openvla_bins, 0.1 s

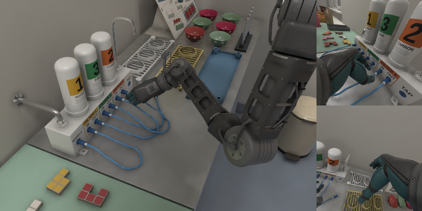R 28 -380 945, -10 76 64, -77 -46 44, 96, tips 15 -12 123, 21 106 124, 4 106 125, -13 107 122. L -96 -39 1036, -50 20 84, 71 -46 53, 10, tips 15 -28 125, 15 -65 126, 6 -43 73, -10 -41 66. Base. Camera 737, 0 -76 -65

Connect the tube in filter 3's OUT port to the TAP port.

128 128 128 128 128 128 255 128 128 128 128 128 128 128 128 128 128 128 128 136 125 132 128 139 138 27 128 128 128 128 128 128 128 127 129 128 128 128 128 128 128
